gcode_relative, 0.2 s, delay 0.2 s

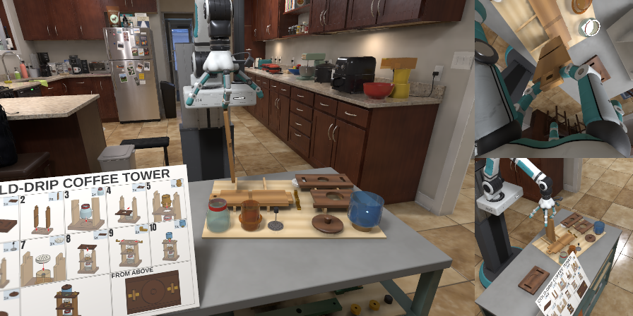R 537 -1 351, 0 1 -100, -14 -99 -1, 158, tips 0 -118 127, 25 -6 148, 69 95 129, -69 95 129, -26 -8 148. Base. Camera 1380 -133 502, -91 19 -37, 21 98 -2

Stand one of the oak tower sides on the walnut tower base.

G91 G1 X8.1 Y-48.5 Z-2.0 A-0.1 B0.0 C2.1 S158.1
